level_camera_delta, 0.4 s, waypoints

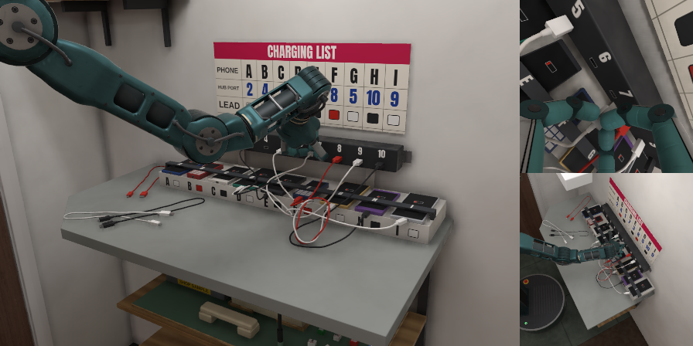R 122 341 1140, 37 70 61, 92 -35 -16, 8, tips 0 -17 137, 2 1 133, -15 9 137. Base. Camera 491, -1 33 95, 100 3 0

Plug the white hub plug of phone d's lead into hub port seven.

R503517507500499500492t500508494i500501502m510494491 B500500500
